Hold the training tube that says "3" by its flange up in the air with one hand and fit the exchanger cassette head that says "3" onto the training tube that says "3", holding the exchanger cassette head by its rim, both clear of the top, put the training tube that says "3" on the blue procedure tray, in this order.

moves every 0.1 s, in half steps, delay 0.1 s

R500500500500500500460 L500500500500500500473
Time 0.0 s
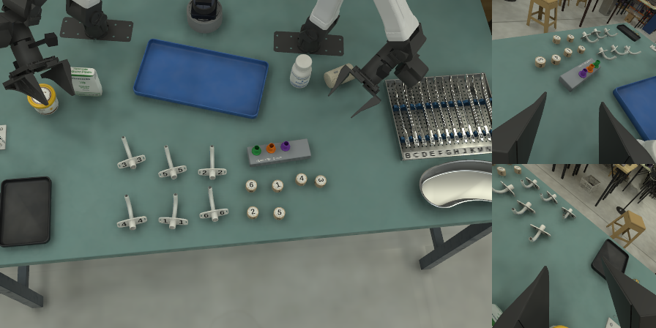C568 R405792413535550421443444440075 L576807416435546439427485567075

R504502498500498500460 L498500498500504496500
R508504497502494502462 L497502492499508490500
R517506493504490504500 L493502485498516480500
R525506490505484507500 L490504479497522472500
R531508489505482507500 L490504475495528465500
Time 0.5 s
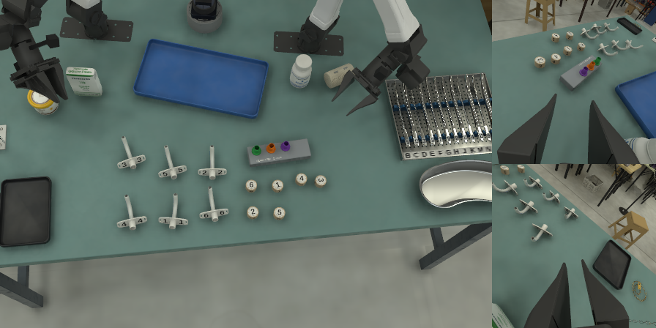C568 R407793412538551423446444437022 L575807414435550443430490571048

R533510487507480507500 L488504473495530461500
R535512487507480507500 L488504473495530461500
R535512487507480507500 L486506473495530461500
R535512487507480507500 L486506473495530461500
R533512487507480509500 L486504473495530461500
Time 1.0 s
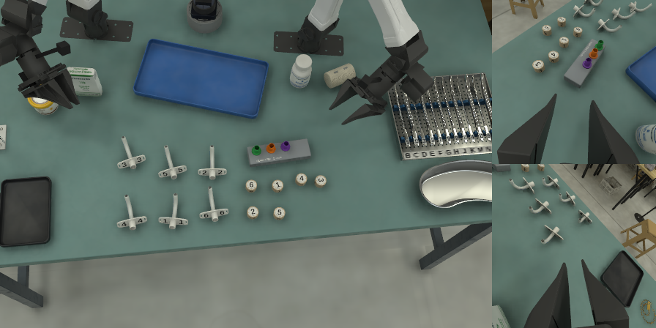C568 R415796409546557432460445427022 L572809408440567455449511585048

R533512487507480509500 L488504473497530462500
R531512487507478509500 L488506473497530464500
R529514487507478507500 L488508473497530464500
R528514484507480507500 L488506473497530464500
R528514484507480507500 L488504473495530461500
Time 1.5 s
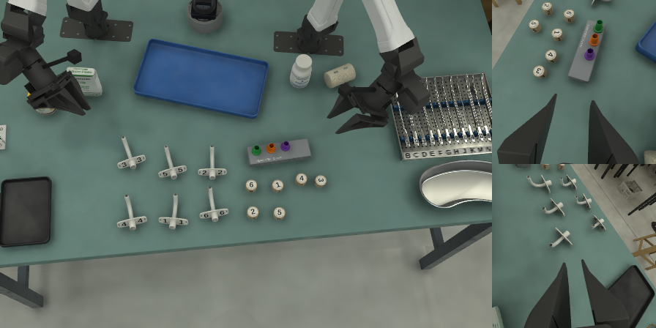C568 R421798406552562441473447420022 L570810403450579464471523593048

R526514484507480507500 L491504471495530461500
R524516484507480507500 L491504471495530461500
R522516484507480509500 L493504471497530464500
R520516484509478509500 L491504471497530464500
R518516484509478509500 L491502471497530464500
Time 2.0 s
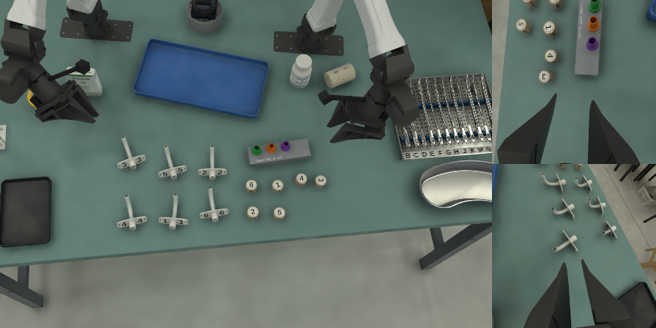C568 R426802402556569454489451414022 L567810396469591471502531595048

R518518482507480507500 L491504471497530462500
R516518481507480507500 L491504471497530462500
R514518481507480507500 L488504473497530464500
R512518481507480507500 L488504473497530464500
R510518481507480507500 L488504473497530464500
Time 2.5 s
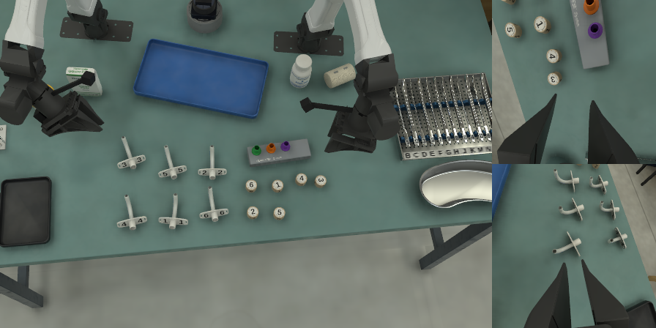C568 R429805399558573465503455411022 L565811390487595473528529591048

R510520479507480507500 L489502471497530464500
R508518479507480509500 L489502469497530464500
R508518479507478509500 L491502469497530464500
R508520479509478509500 L491502469497530462500
R508522479509478507500 L489502469495530461500
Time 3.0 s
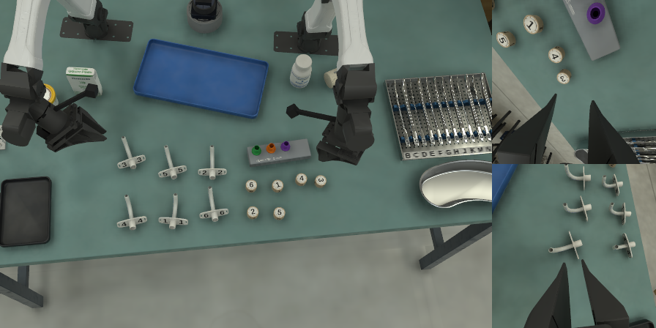C568 R431808394559578477519460410022 L563812384507596472554520582048

R508530479507480507500 L487502469495530463500
R510540477507482507500 L487502467495530463500
R510546479506486505500 L491514467497528466500
R510548481 L497532468497524470500
R509544489504496502500 L501546472498518480500
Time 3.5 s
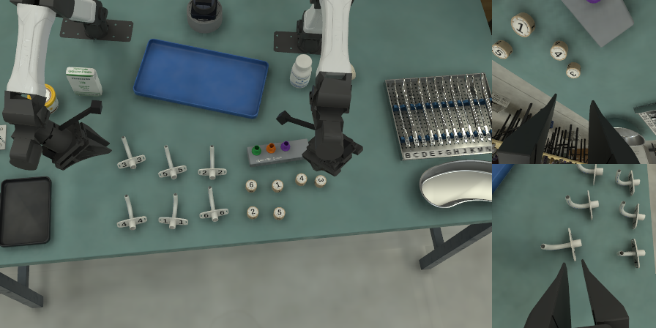C568 R433816389558581488531465412022 L561813378526591466573505568048

R507536489 L504554482
R505524492 L505546492
hold
L500514500
hold
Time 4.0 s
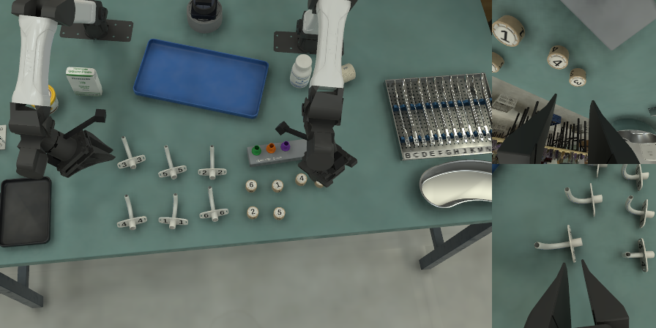C568 R434821388557581489533465412022 L562821375529588463577501563048

hold
R506514501498500500500 L506514503500500500500
R516524501494502501500 L512524501496500502500
R524542502494502501500 L514544501
R526556500 L514560497
R523554494 L512562495498498502500
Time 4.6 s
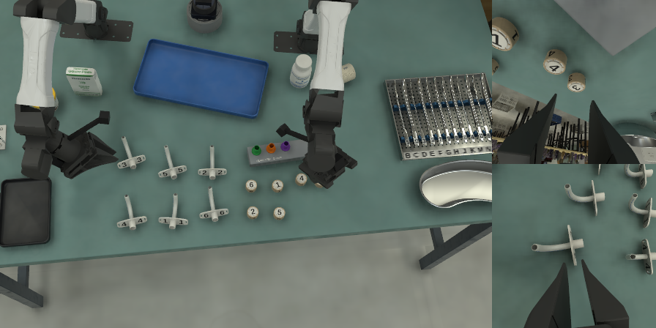C568 R436825388557581488532464412022 L563825375528588462577502563048

R519548492 L509554493
R514536495 L506540497
hold
R504516504502502500500
R502510502502502500478 L500508504502502500460
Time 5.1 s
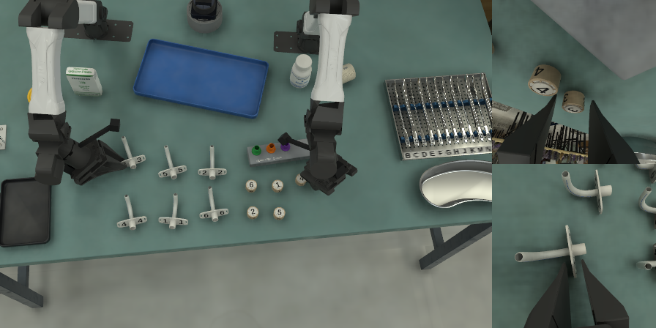C568 R440833387557581485532462413022 L565834374528588461577504564048

L500508504502502500460
L502508502502500500460
L502506502502500500473
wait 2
R504490504500496500500 L494484503501502506500
R510468505498494500500 L486458505501506510500
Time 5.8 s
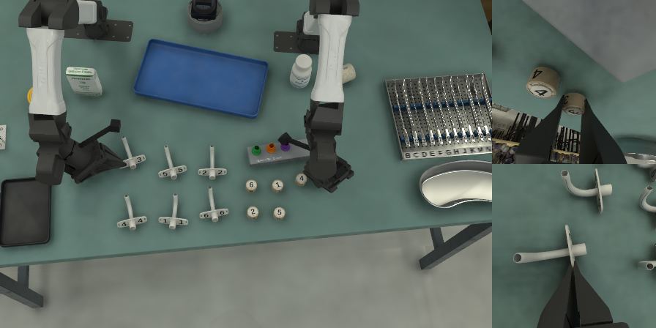C568 R440833387557581485531462413002 L565834374528588461577504564027

R514438505494490499500 L471422509501510516500
R520412504490486497500 L459394510498514522500
R532402505486482495500 L440388515497516530500
R545406508483476492500 L420398521499520534500
R555424513483472490500 L405420528501524538500
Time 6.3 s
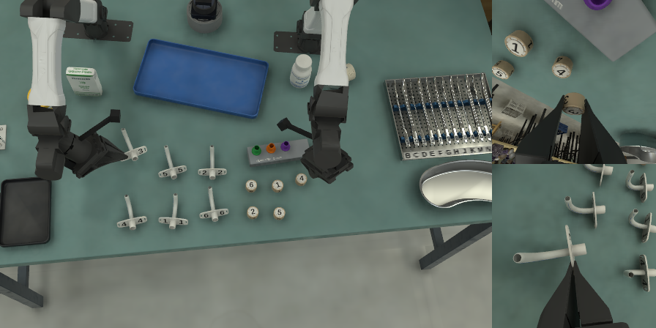C568 R444820388560579487538458418002 L556818376511591460581515557027

R563440514481470490500 L397436531503524538500
R565456512481470490500 L395446533502524540500
R569464512481470490500 L395448533500524540500
R569466514481470490500 L393450531498524540500
R571470514481468490500 L389448530498524540500
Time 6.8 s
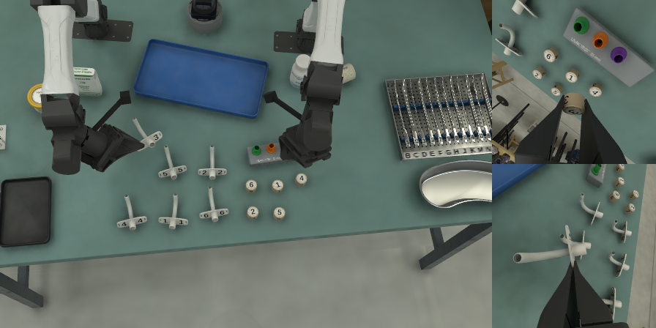C568 R455811390566574490550446432002 L536807383480591463582536544027

R573474517481468490500 L389450530500524540500
R573476517481468490500 L391452532500524540500
R573480519483470490500 L395452533500524540500
R571484516483470490500 L396452535498524540500
R567486514485470491500 L398462535499522538500
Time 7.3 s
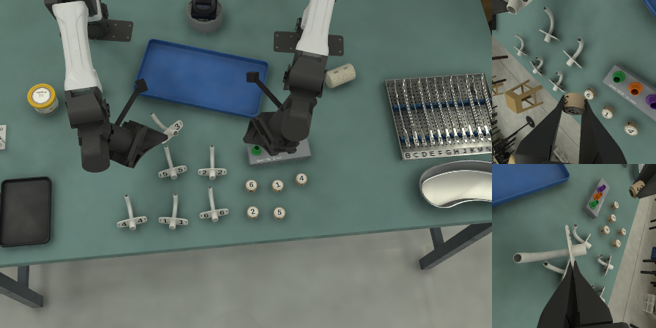C568 R470805394573568496559434453002 L513798389449581470575559531027

R561486512485472493500 L407476534499518532500
R549486510489478493500 L425500527500512522500
R537488509490484495500 L448516521
R524494506 L470518515
R512498505498494498500 L485508509500502502500
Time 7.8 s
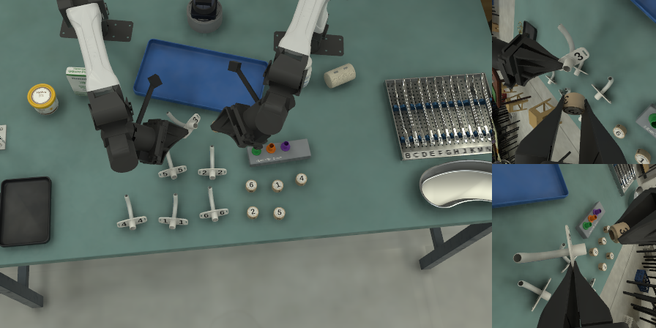C568 R482802396576565502562427471002 L496795395431568476564573522027

hold
hold
L480496504503502506500
L463496505505504509500
L463508507
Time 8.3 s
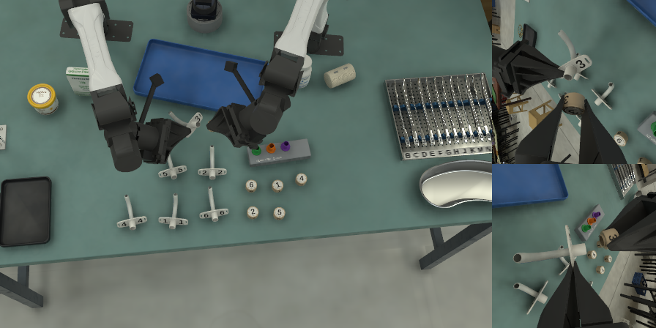C568 R483802396577564502563427473002 L493796396430568478564574523027

L473520506504502502500
L481524506
L483524509
L483516509502500498500
L484506505500500496500
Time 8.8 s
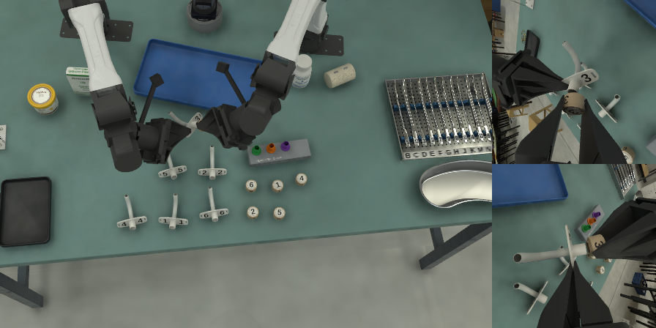C568 R483802397577564502563427473002 L488799397428566480562575523027

L482502504499502490500
L480500504497506484500
L481506506498510478500
L488510505496510476500
L490510505498506482500
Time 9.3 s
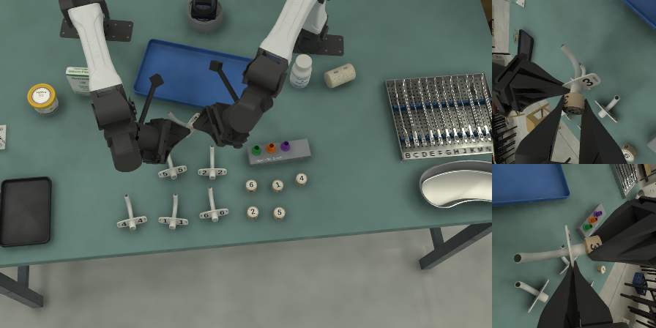C568 R483802396576565502563427474002 L485799398435573480570568521027

L491508505499504490500
hold
hold
R520470500497498488500 L490522521510506499500
R530444497490496477500 L489536537518508500500
R541420496487492469500 L485550553524510498500
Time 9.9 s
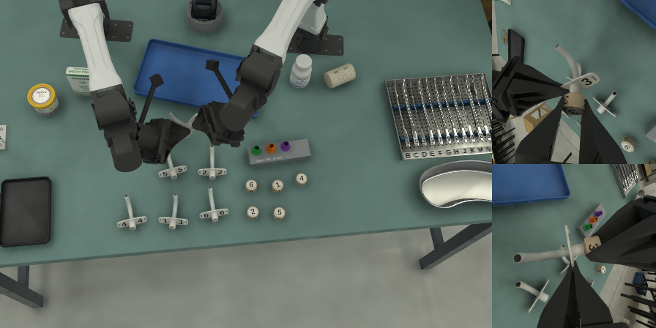C568 R483802396576565502563427474002 L485799398438576480574565519027

R551398497483490460500 L482562569530512497500
R556378501480488454500 L481570579535514493500
R562360504477484448500 L480576589539518489500
R566348504475482444500 L479580597539520487500
R568338506475482440500 L479584603543520488500
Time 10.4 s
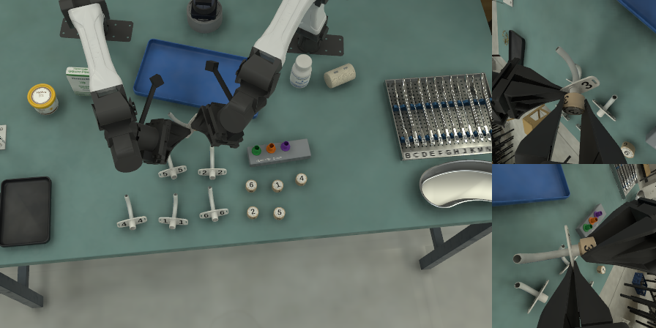C568 R483802396577564502562426475002 L484801399437576482573566520027

R568336508 L479586603
R566338508475482442500
hold
hold
R551372509482484452500 L487562579533514489500
R534408507487488467500 L491544555523510492500
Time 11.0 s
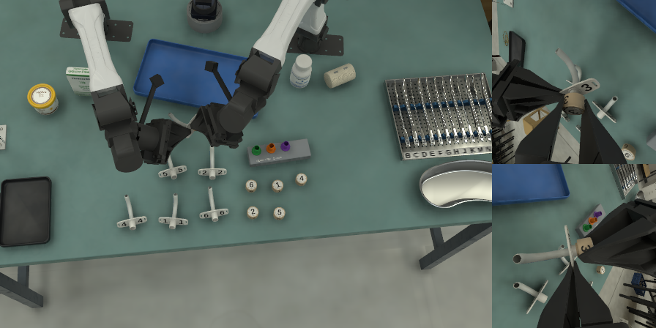C568 R484802396577564502562426475002 L484801399437575482573566520027

R517442508494492481500 L495526536514506495500
R501474506499498494500 L499506512504502498500
R488508503503502506500 L505488490494496501500
R474538504509506517500 L509474471486492503500
R475542506508504519500 L509472469486492505500
R475540506508504519500 L505470472486494505500
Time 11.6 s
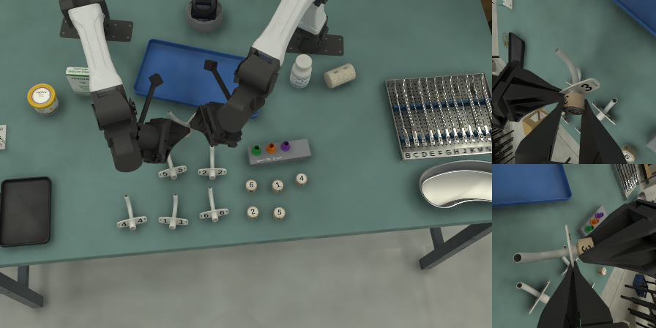C568 R482803397575566503564428474002 L484801399437575481573566520027

hold
R477538506509504517500 L505470472
R479534506509504515500 L504472474
R492516503503502508500 L501484486492498503500
R502498498500502500500 L496496498498500502511
R504496498498502498500 L496498500
L498498498498500502500
L500498498
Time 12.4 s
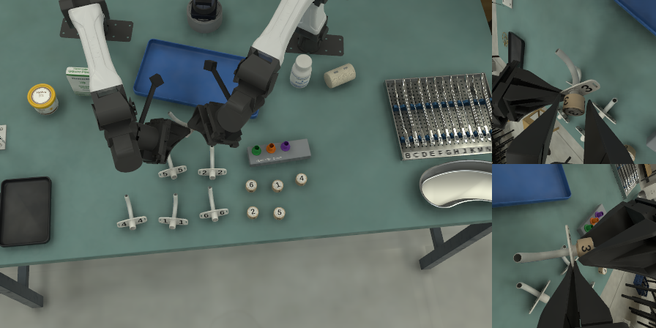C568 R483803397576565503564427473002 L484801399437575481573566520038

R498492498498500500500 L500498500
L515484493500500500500
R504490504 L533468489
R506498523503502506500 L564454482
R508508549511504511500 L591452476500500502537
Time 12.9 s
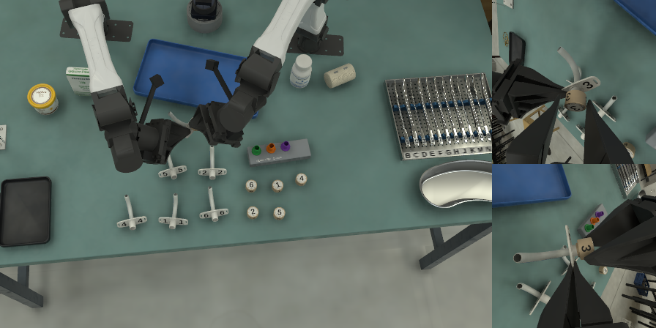C568 R483803397576565503564428473002 L487798398437575481573566520038

R514520586520506520500 L604464481
R520528614528506525500 L602476487
R521534628532508529500 L585486494
R520542630532508529500 L565488496
R519554626528508529500 L540490498
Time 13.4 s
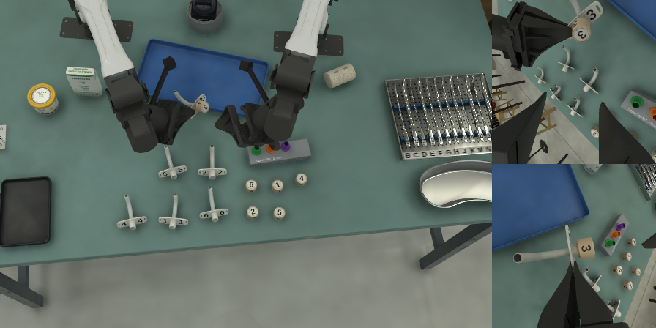C568 R486808415566574511572443460002 L506794395437576482573566521075

R517568618524506524500
R514582594516504518500 L508494501498500500500
R510588567
R506576545
R503558530
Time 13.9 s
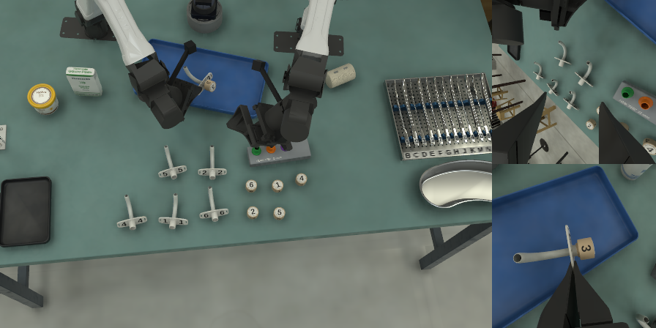C568 R489825438554582522578463449002 L511793394437575481573566520075

R503542516
R501530510
R499520506
hold
hold
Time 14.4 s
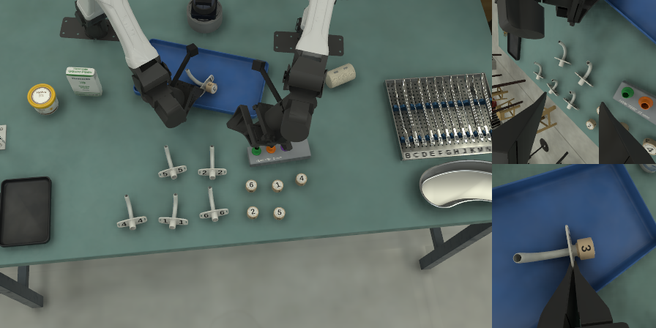C568 R490831441555581521577461450002 L511793394437575481573566520075

R498516504
R496520504502500502514
hold
hold
hold
R487522507503502510500
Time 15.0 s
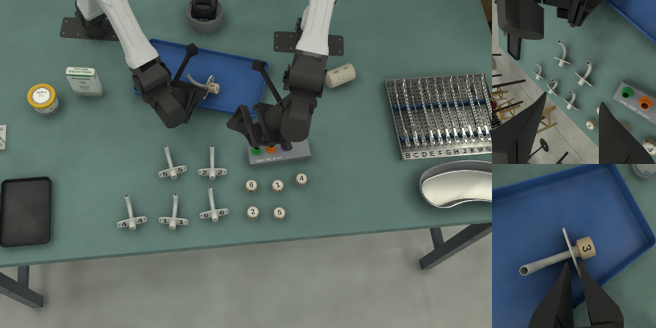C568 R491830440557579521576458450016 L511793394437575481573566520075

R477502508
R463476509
R447440511
R433410504
R432400498
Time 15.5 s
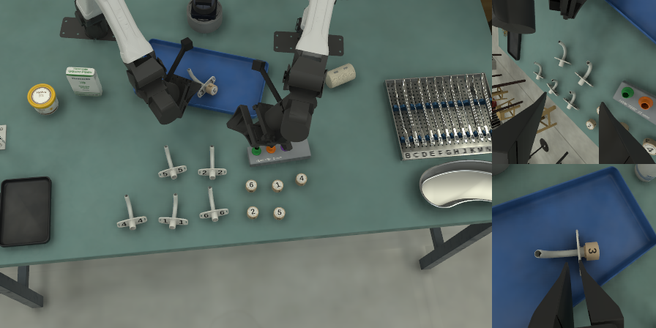C568 R485824442555580523577463448016 L511793394437575481573566520075

R436404496494500503540
R446424499496500502540
R458442500498500502540
R474464500498500502523
hold
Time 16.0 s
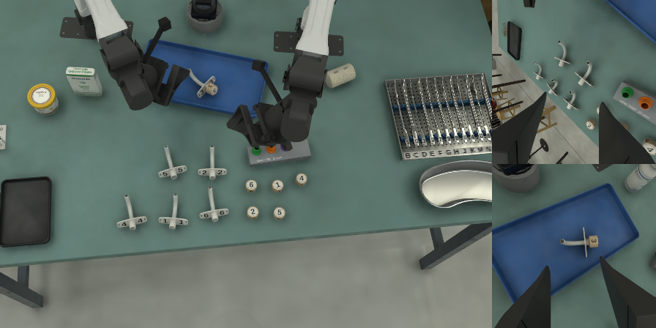C568 R474807442554581522577463449075 L511793394437575481573566520075

R494490497
hold
hold
hold
hold
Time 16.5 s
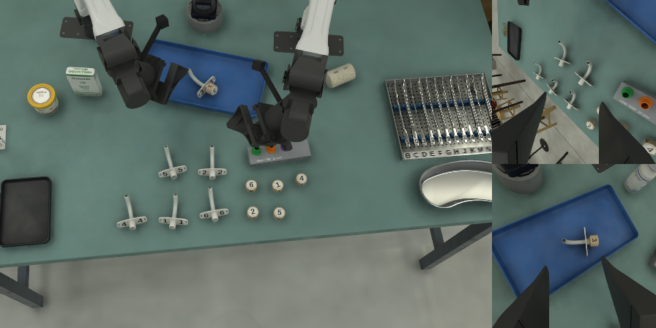C568 R473806443553582522578463449075 L511793394437575481573566520075

hold
hold
hold
hold
hold
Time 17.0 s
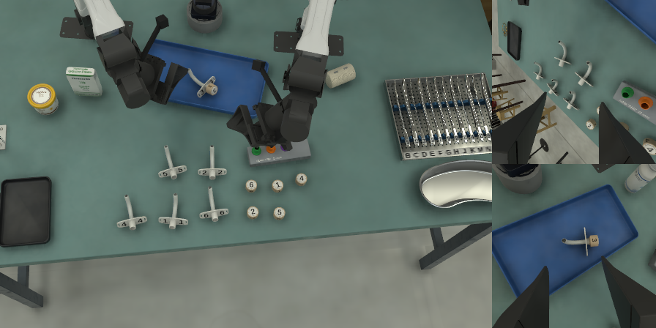C568 R473806443553582522578463449075 L511793394437575481573566520075

done
